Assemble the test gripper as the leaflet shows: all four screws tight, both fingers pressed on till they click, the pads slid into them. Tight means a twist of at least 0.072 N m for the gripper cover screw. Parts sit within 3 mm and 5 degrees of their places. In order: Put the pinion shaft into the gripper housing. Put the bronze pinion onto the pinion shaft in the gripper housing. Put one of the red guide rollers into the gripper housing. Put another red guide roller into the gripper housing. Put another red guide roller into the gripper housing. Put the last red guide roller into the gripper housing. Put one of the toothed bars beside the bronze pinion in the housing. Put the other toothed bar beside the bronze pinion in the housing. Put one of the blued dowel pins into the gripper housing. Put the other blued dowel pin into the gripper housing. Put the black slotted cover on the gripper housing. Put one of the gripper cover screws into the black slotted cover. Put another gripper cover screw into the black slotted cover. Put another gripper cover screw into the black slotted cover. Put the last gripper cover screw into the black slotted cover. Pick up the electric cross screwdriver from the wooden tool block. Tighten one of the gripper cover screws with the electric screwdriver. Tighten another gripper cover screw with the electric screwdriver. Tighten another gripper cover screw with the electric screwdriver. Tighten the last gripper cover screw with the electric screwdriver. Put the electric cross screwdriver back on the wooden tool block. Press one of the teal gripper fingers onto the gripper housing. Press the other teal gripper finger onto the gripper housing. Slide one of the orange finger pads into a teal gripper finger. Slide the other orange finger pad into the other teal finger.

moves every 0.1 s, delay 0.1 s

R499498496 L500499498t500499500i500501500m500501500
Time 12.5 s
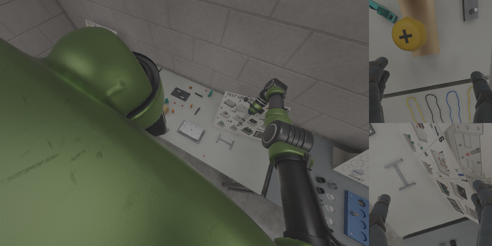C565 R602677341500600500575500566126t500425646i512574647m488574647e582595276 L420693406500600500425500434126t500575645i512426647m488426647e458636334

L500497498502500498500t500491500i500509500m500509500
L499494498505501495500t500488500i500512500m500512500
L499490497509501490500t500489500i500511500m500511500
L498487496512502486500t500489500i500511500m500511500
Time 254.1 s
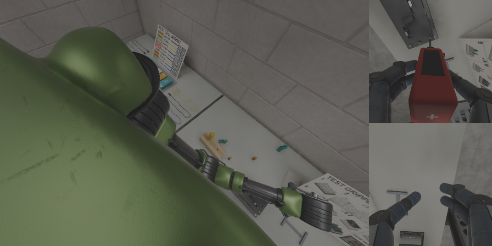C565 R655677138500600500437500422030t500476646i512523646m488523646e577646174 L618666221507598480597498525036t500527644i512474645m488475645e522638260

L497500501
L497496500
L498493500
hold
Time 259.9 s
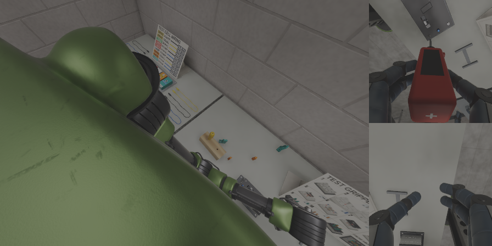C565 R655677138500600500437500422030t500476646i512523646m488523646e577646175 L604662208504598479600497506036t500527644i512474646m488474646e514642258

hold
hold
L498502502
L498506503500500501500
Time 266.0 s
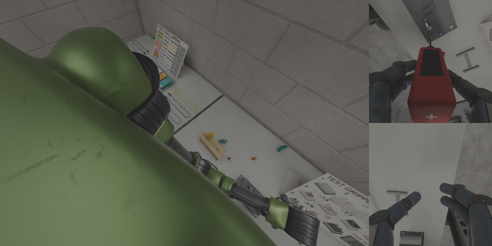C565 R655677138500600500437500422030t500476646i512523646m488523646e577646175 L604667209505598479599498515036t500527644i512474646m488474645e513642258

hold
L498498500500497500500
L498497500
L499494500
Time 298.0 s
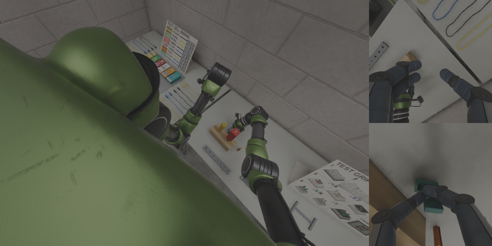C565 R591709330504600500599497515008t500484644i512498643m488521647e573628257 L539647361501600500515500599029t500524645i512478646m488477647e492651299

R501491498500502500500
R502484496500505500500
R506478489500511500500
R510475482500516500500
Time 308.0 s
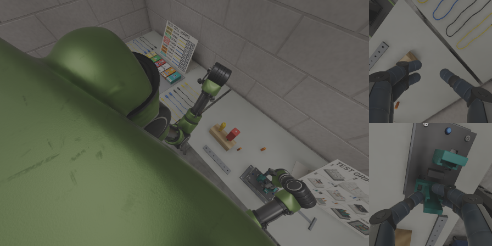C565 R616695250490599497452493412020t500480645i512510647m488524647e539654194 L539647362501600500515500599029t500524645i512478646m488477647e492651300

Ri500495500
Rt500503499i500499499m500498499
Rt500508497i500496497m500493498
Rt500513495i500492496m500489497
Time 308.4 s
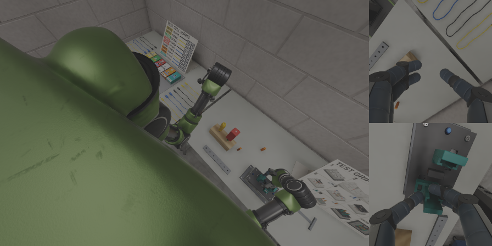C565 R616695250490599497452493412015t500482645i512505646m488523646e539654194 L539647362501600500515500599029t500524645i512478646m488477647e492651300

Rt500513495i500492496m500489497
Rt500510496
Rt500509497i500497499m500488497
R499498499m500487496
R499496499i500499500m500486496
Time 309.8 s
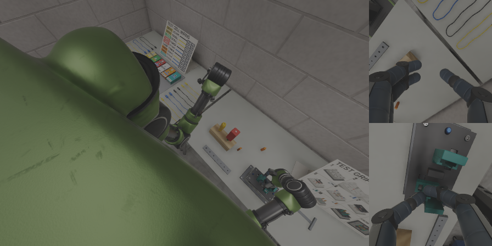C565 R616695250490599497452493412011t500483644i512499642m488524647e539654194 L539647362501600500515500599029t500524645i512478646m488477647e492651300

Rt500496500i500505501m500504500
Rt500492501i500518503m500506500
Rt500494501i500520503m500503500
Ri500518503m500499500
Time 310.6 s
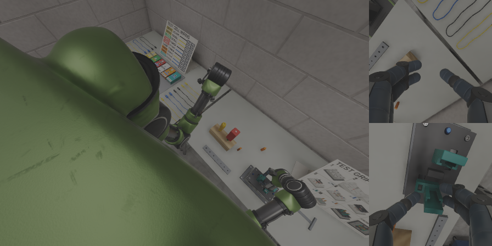C565 R616695250490599497452493412032t500475645i512524647m488525647e539654194 L539647362501600500515500599029t500524645i512478646m488477647e492651300

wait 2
R500492500
R500484500
R500478499
R499476500t500504500i500496500m500496500
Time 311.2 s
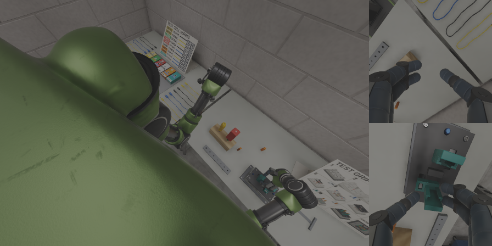C565 R616692250490599497452493412033t500474645i512525647m488525647e540654194 L539647362501600500515500599029t500524645i512478646m488477647e492651300

R498474502500499500500i500495500m500495500
R496473508499497500500t500504500i500495500m500495500
R491479520499494499500t500500501i500499500m500499500
R486486533498491498500t500504499i500497499m500497499
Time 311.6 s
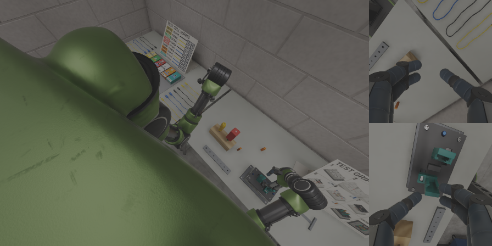C565 R615683252491599496454492411025t500478645i512520647m488520647e543655196 L539647362501600500515500599029t500524645i512478646m488477647e492651300

R480497546498488498500t500503500i500498500m500498500
R477506553498486497500t500505498i500496499m500496499
R476514556498486497500t500508497i500493498m500493498
R476519556499486496500t500501500i500499500m500499500
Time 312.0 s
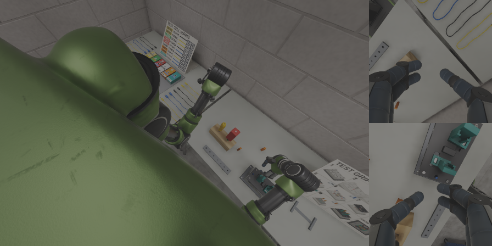C565 R610682266494600493465491407020t500481645i512518646m488518646e547655199 L539647362500600500515500599029t500524645i512478646m488477647e492651300

R476523555499486496500t500503500i500498500m500498500
R477526554499486497500t500496502i500503501m500503501
R478531550499486497500
R481535545500487497500
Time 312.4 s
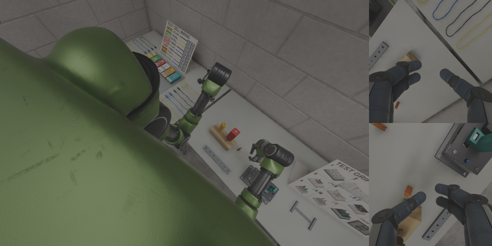C565 R601691288501599489484489402015t500483645i512516646m488516646e552654207 L539647362500600500515500599029t500524645i512478646m488477647e492651300

R486537532501490497500
R491533519501493498500m500501501
R496522507
R498511501
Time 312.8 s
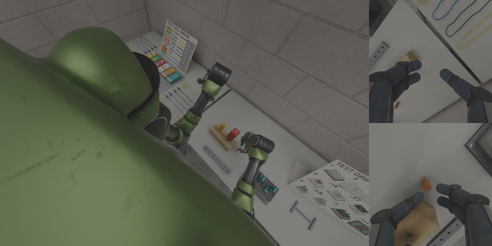C565 R596703299505599488495489401019t500481645i512517646m488518646e553653211 L539647362501600500515500599029t500524645i512478646m488477647e492651299

R500503499
hold
hold
hold
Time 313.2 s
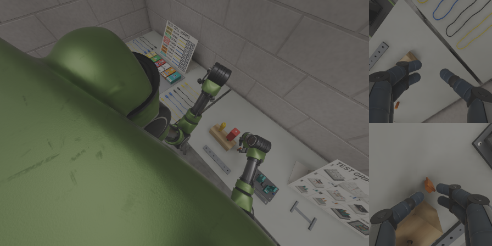C565 R596704299505599489496489401019t500481645i512517646m488518647e553653211 L539647362501600500515500599029t500524645i512478646m488477647e492651300

hold
R499500499500498500500
R499501499500495500500
R499501499500494500500
R500502499500494500500
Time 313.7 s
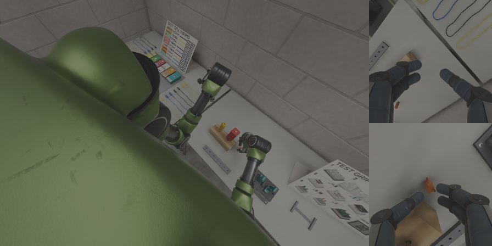C565 R596705299506599489500489401019t500481645i512517646m488518647e553653211 L539647362501600500515500599029t500524645i512478646m488477647e492651300

R500503499500494500500
R500506499500495500500
R499509499
R499511499
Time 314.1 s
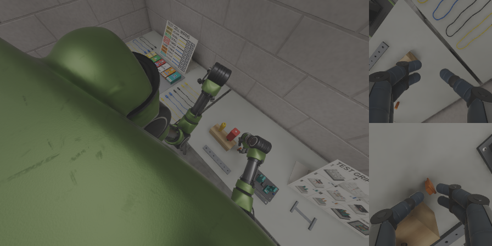C565 R596707299506599489506489401019t500481645i512517646m488518647e553653211 L539647362501600500515500599029t500524645i512478646m488477647e492651300

R499508499
hold
R500501499
hold
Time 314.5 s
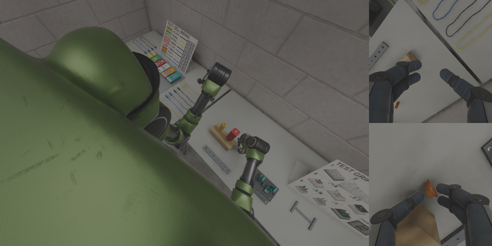C565 R596709299506599489506489401019t500481645i512517646m488518647e553653211 L539647362501600500515500599029t500524645i512478646m488477647e492651300

Rt500504501i500496501m500494500
hold
Rt500505500i500496500m500494500
Rt500506500i500494500m500494500
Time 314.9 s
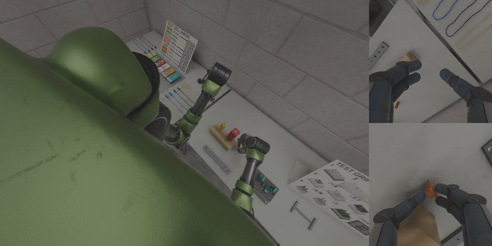C565 R596709299506599490506489401012t500485646i512514647m488513647e553653211 L539647362501600500515500599029t500524645i512478646m488477647e492651300

Rt500506500i500494500m500494500
Rt500506500m500494500
Rt500502499i500498499
Rt500504498i500495498m500498499
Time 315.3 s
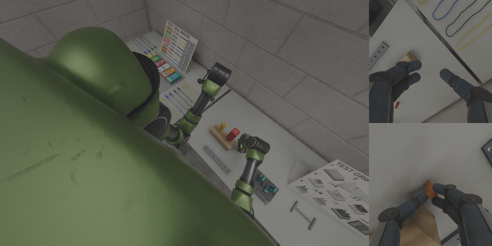C565 R596709299506599490506489401004t500489647i512512648m488507647e553653211 L539647362501600500515500599029t500524645i512478646m488477647e492651300

Rt500507496i500492496m500497497
Rt500509496i500491496m500496497
hold
hold
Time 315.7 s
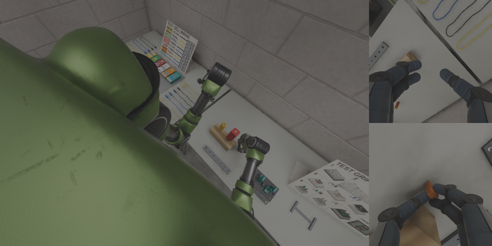C565 R596709299506599490506489401000t500490645i512512647m488504644e553653211 L539647362501600500515500599029t500524645i512478646m488477647e492651300

R500491498i500490497
R502483497i500490496m500499500
R510471490500499500500
R518464482500498500500
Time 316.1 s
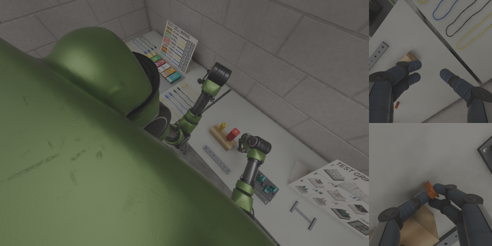C565 R596706299506599490506489401000t500491645i512512647m488503644e553653211 L539647362501600500515500599029t500524645i512478646m488477647e492651300

R526461473500497500500
R530462466500497500500
R531464460500497500500
R531467455500497500500
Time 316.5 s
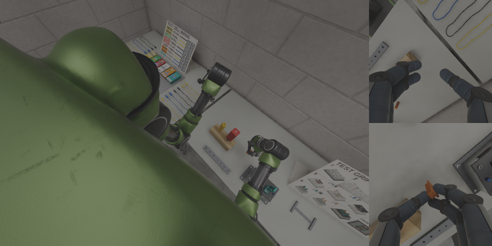C565 R607691287507599491510490401000t500491645i512512647m488502644e554654208 L539647362501600500515500599029t500524645i512478646m488477647e492651300

R528469452499497500500
R525471450499497500500
R521473448499497500500
R519474446499497500500
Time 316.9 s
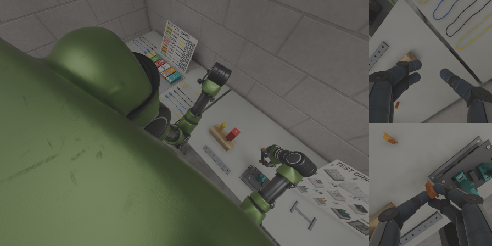C565 R615682272507599491513490401000t500491645i512512647m488502644e554654205 L539647362501600500515500599029t500524645i512478646m488477647e492651300

R515477443499497500500
R511481442499497500500
R506489444499497500500
R503496451
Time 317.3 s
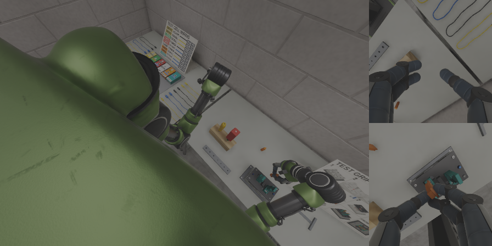C565 R621674250508599491518490402000t500491645i512512647m488502644e552654201 L539647362501600500515500599029t500524645i512478646m488477647e492651300

R500506464499498500500
R499513477
R498512488
R499507495t500506498i500489496
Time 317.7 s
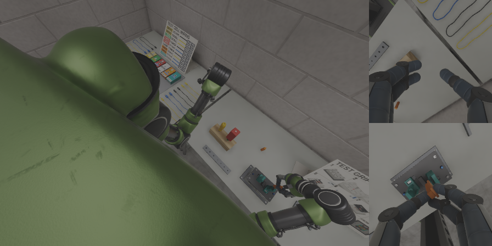C565 R621676241508599491519490402000t500491645i512512647m488502644e548655199 L539647362501600500515500599029t500524645i512478646m488477647e492651300

hold
hold
hold
R498500500500501498500
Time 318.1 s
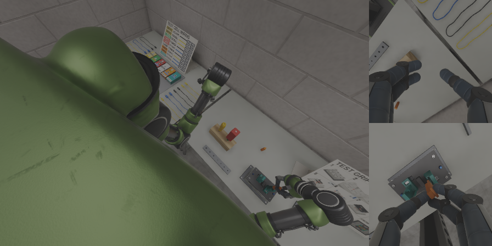C565 R621677240508599491519489402000t500490645i512512647m488502644e547655198 L539647362500600500515500599029t500524645i512478646m488477647e492651300

R498500499501503497500
R497500499501504496500
R497500499501504495500
R497500500501504495500
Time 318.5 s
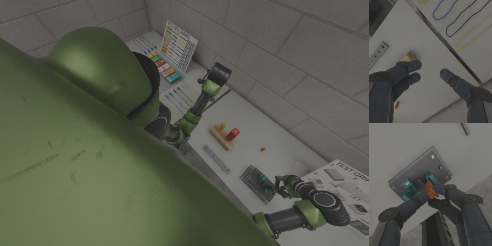C565 R621677240512599491515489402000t500490645i512512647m488502644e544655197 L539647362500600500515500599029t500524645i512478646m488477647e492651300

R497501499501504495500
R497501499502503496500
R498501498502502495500
R497502498503501495500
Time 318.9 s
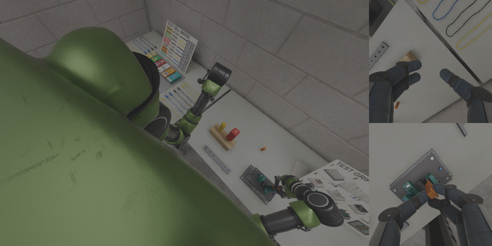C565 R620678240517598492510491401000t500490645i512512647m488502644e539654195 L539647362500600500515500599029t500524645i512478646m488477647e492651300

R497503497504501495500
R497504497504500495500
R498503497504500495500
R498504497503500496500
